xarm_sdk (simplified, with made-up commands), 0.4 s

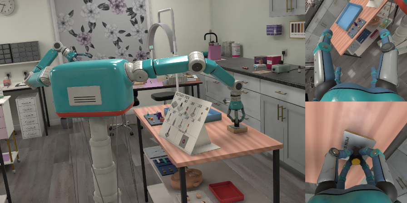R 202 -795 62, 1 -1 -100, 3 -100 1, 24, tips 0 -19 121, 18 0 122, 0 18 122, -19 0 122. L 389 222 433, 9 -76 -64, -96 -23 14, 126, tips 0 73 123, 73 0 123, 0 -73 123, -73 0 123. Base. Camera -1762 -783 658, 95 24 -22, 22 -97 -9
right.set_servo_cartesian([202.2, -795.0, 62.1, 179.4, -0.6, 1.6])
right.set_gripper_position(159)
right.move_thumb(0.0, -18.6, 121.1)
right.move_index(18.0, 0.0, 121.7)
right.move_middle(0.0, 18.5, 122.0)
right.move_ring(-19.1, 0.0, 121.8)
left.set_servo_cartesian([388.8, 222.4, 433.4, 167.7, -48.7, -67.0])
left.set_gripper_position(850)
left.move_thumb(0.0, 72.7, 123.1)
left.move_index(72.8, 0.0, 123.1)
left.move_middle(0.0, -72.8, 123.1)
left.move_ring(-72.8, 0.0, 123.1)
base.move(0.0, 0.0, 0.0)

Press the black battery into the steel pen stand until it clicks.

right.set_servo_cartesian([203.9, -792.4, 61.6, 179.5, -0.4, 1.6])
right.set_gripper_position(61)
right.move_thumb(0.0, 8.2, 102.4)
right.move_index(-19.7, 0.0, 90.3)
right.move_middle(0.0, -21.5, 88.0)
right.move_ring(19.8, 0.0, 89.0)
left.set_servo_cartesian([388.8, 222.2, 433.5, 167.7, -48.7, -67.0])
base.move(-0.1, 0.0, 0.0)
